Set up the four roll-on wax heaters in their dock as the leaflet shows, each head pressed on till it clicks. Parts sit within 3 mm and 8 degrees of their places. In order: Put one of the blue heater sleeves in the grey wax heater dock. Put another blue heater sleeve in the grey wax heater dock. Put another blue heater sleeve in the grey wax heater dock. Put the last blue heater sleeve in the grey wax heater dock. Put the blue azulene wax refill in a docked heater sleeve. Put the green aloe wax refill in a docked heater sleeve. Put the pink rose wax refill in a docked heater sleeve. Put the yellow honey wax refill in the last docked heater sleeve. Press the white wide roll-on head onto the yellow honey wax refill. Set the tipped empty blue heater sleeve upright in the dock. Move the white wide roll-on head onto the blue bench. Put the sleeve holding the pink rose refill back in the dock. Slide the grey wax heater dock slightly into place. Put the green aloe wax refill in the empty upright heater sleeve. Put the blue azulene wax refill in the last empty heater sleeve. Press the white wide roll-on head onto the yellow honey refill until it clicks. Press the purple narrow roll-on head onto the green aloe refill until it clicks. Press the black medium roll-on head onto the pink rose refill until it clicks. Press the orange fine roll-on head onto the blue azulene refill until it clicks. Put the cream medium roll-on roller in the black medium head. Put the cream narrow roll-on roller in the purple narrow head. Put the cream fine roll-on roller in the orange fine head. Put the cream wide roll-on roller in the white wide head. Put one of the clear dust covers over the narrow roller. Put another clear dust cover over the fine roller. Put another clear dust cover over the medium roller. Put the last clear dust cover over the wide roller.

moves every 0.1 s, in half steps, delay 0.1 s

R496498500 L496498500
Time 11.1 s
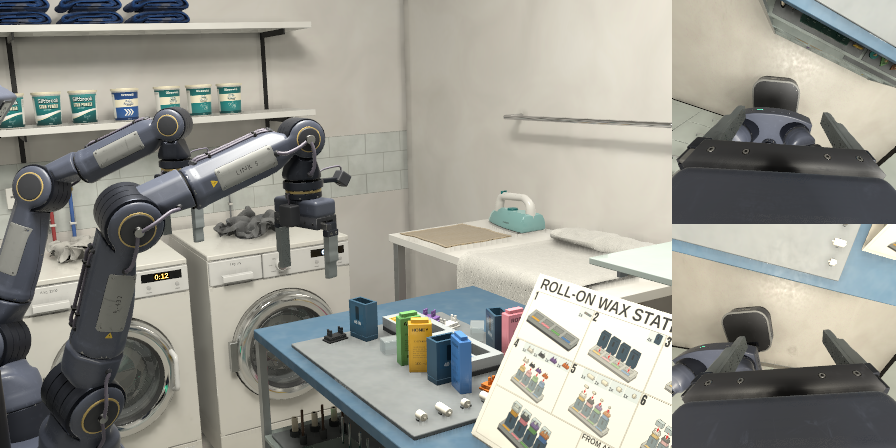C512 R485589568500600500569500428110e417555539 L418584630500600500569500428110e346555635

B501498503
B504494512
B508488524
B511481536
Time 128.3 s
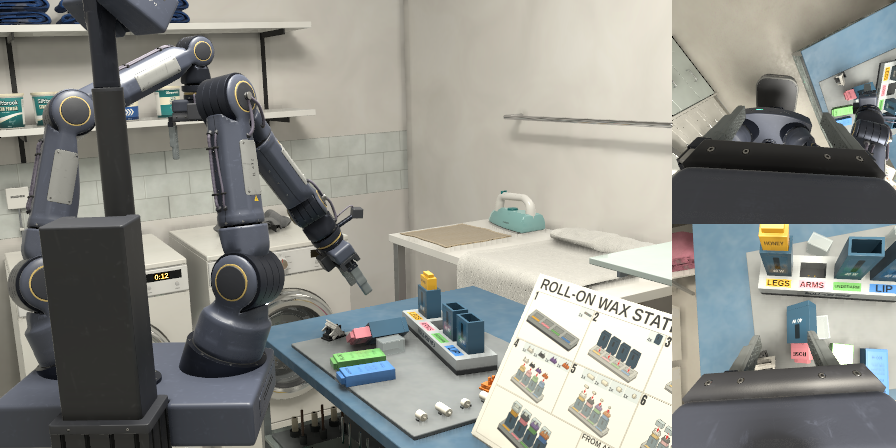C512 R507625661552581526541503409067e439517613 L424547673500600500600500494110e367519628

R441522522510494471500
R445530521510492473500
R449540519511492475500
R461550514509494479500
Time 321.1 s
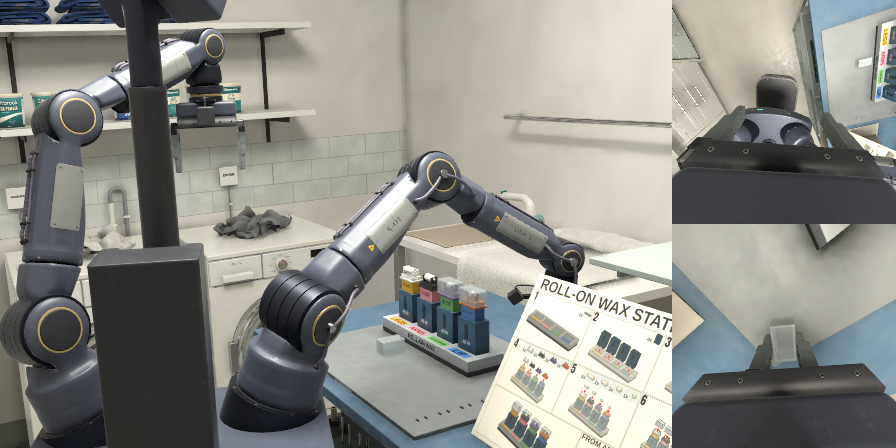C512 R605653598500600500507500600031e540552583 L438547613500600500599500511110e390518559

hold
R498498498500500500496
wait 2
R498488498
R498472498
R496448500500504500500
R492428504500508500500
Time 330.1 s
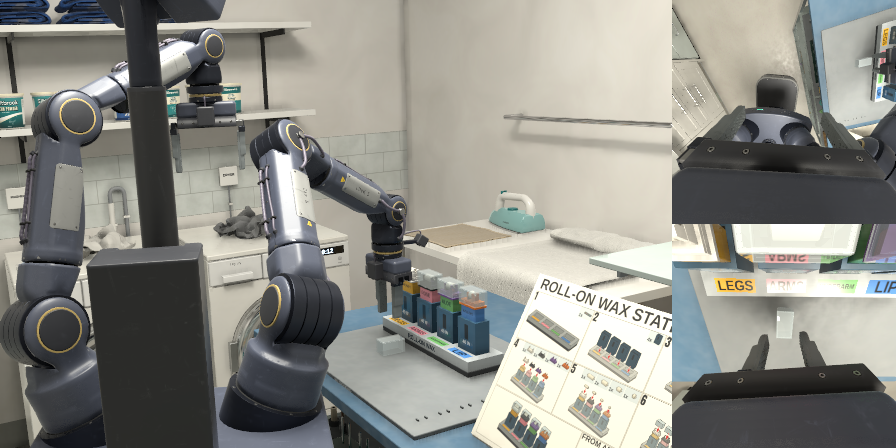C512 R525636643500600500549500413044e474538599 L438547613500600500599500511110e390518559

R496548496500524500500
R496544496500516500500
R498528498
R500512498
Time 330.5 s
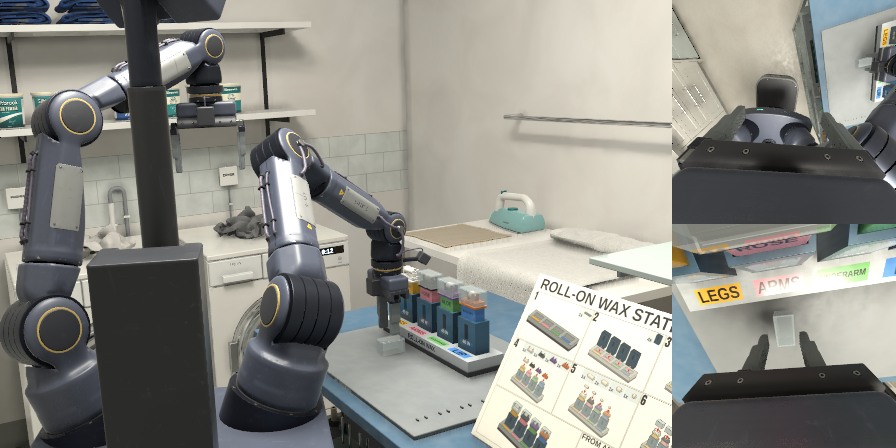C512 R525645643500600500539500408044e474542603 L438547613500600500599500511110e390518559

R498502498
hold
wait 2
R500504498
R500512498
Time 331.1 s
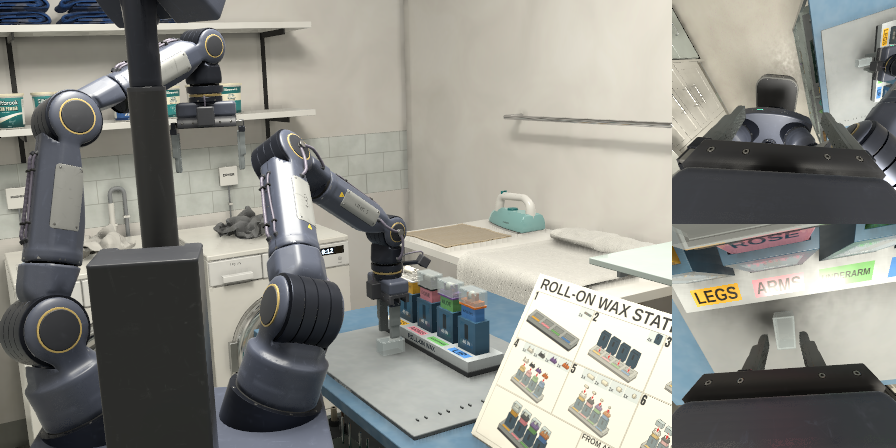C512 R525646643500600500539500408044e474543603 L438547613500600500599500511110e390518559

R500522498500498500500
R500526498
R500524498
R500514498500498500484e499514510
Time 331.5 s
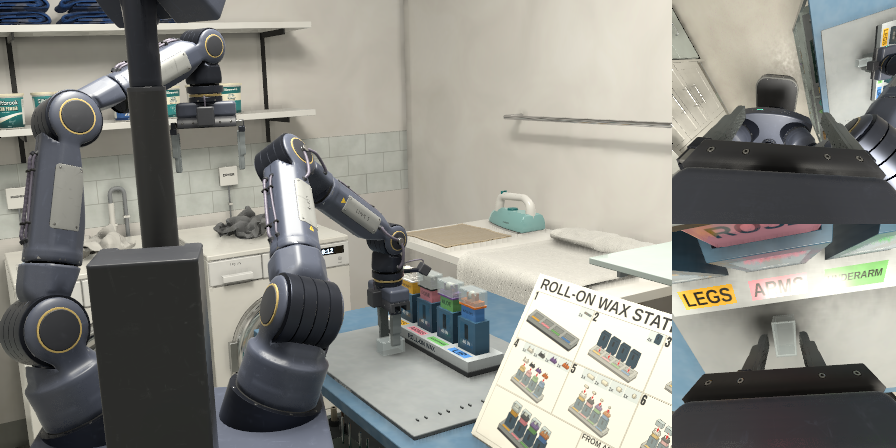C512 R525652643500600500540500408044e475545605 L438547613500600500599500511110e390518559

R500506498
hold
hold
hold
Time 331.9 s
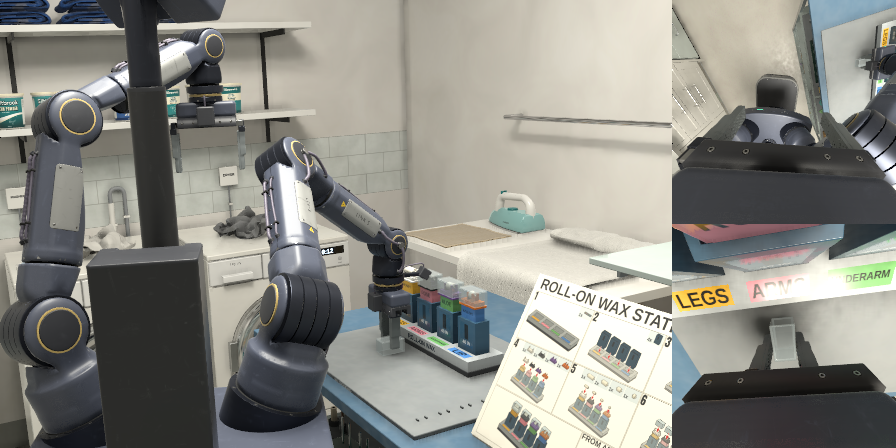C512 R525653643500600500541500409031e475546606 L438547613500600500599500511110e390519559

hold
R498498498500500500496
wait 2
R500486498
R500474498500496500500
R500458498502484500500
R498450500502474498500
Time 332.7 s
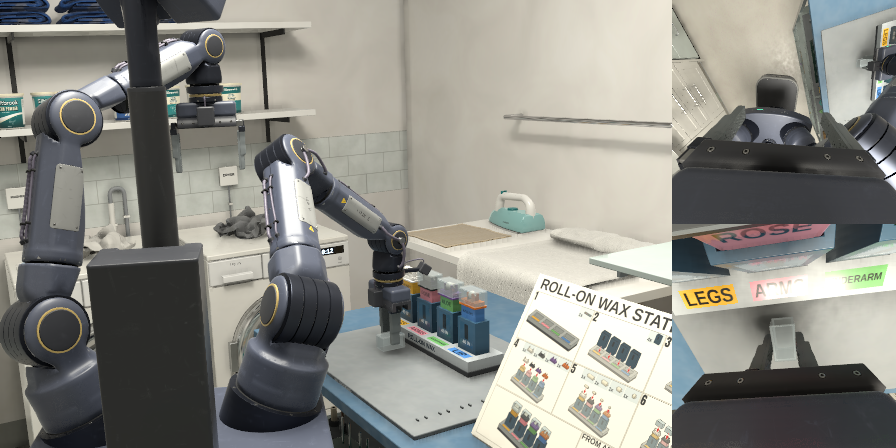C512 R525648643500600500545500411031e475543604 L438547613500600500599500511110e390519559

R500446500502466498500
R502448502502464500500
R502450504502464500500
R502452506502462498500e507480480
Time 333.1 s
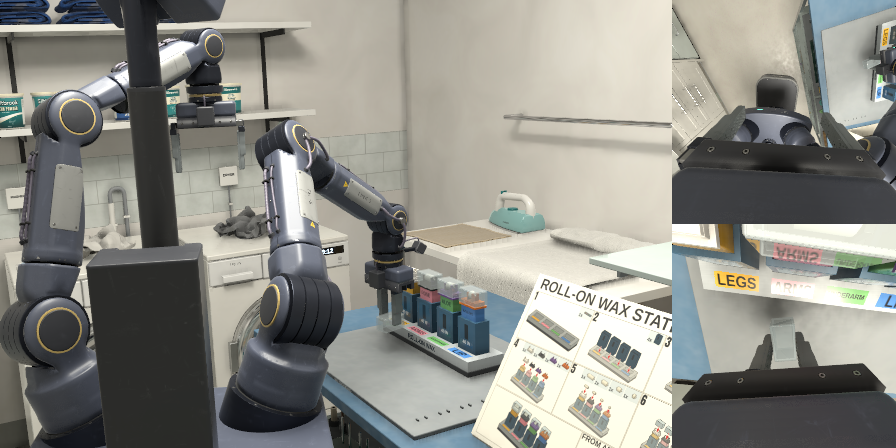C512 R526637644500600502567501426031e477536597 L438547613500600500599500511110e390519559

R502454506502462498500e507482482
R504452508502464500500e513482481
R505452510502464500500
R507452510502462500500
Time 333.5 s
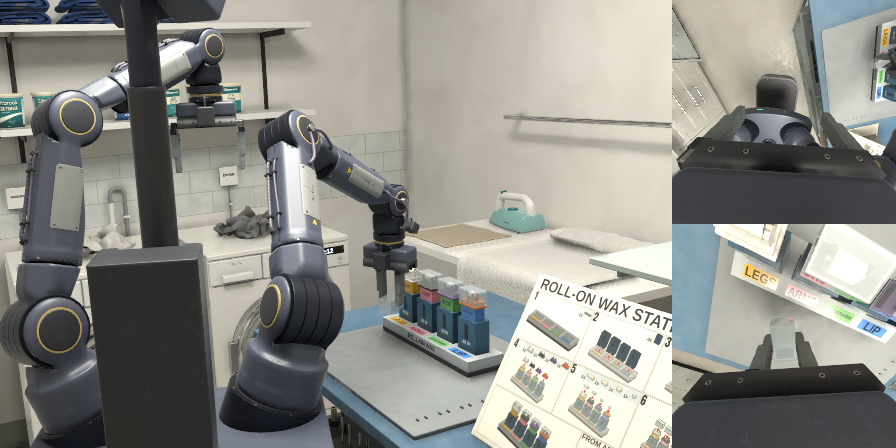C512 R527627646500600504585502447031e479532593 L438547613500600500599500511110e390519559

R507454512502462498500
R509456515502464498500
R509456517502464500500
R511458519502464500500
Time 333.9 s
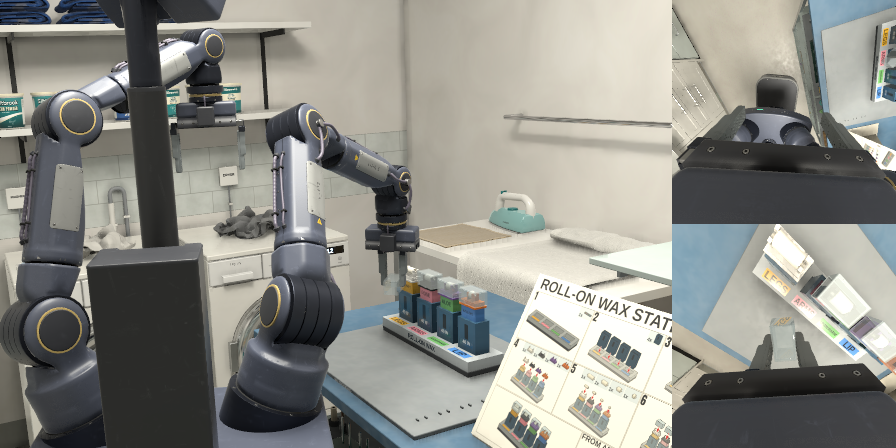C512 R529617650500600505596502473031e484529590 L438547613500600500599500511110e390519559

R511460523502462500500
R514462525502462500500
R516466527504464498500
R516468531504464498500
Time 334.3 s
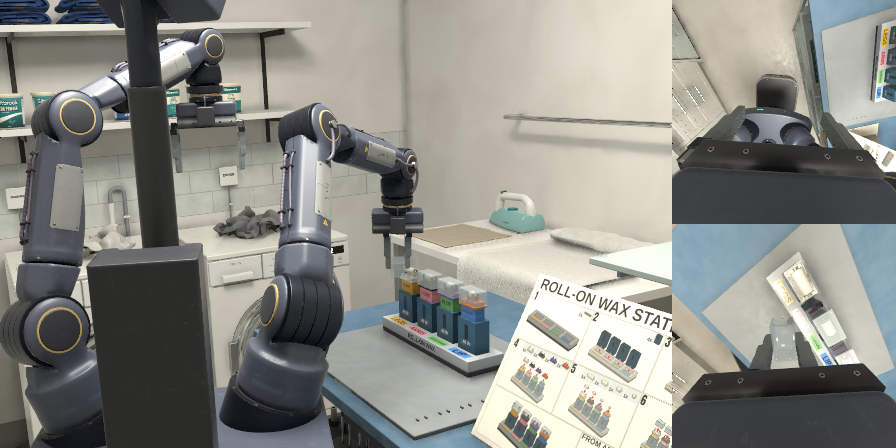C512 R532610655498600506600502498031e488530590 L438547613500600500599500511110e390519559

R516474533502464500500e519520523
R520480535502464500500e522526529
R520488537502462500500e526530529
R520496537504464500500e530536530
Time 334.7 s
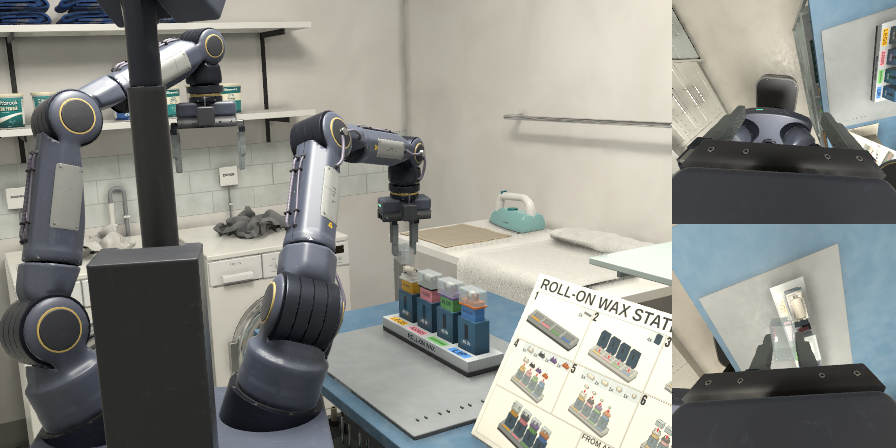C512 R537605664497600507595501530031e494535596 L438547613500600500599500511110e390518559

R520512537504472500500e526540533
R518524533502480498500e524538531
R509526519502488498500e513524521
R502520504
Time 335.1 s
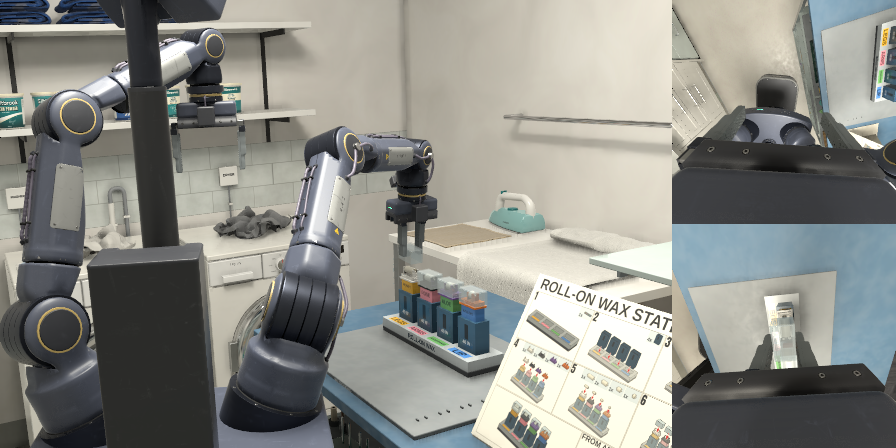C512 R541610671496600507589500545031e499542601 L439548613500600500599500511110e390518559

R498508496
hold
R498498498
hold
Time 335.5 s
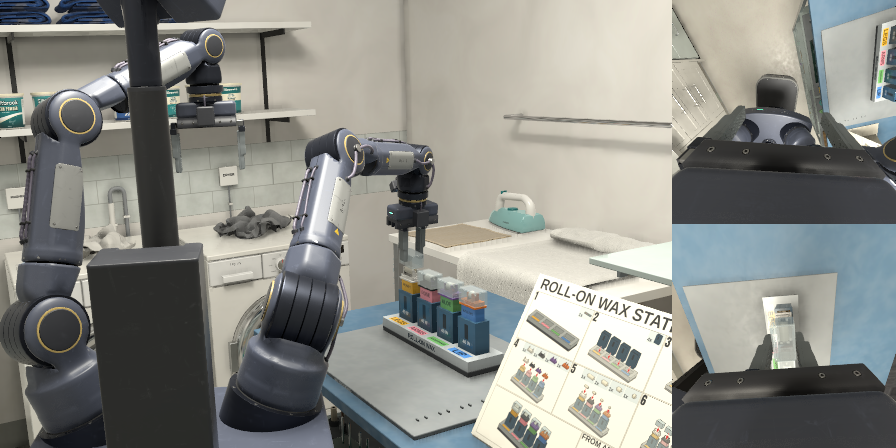C512 R541611671496600508589500545031e499542601 L438547613500600500599500511110e390518559

hold
hold
R498506496
R496514498500502500500
R496516498
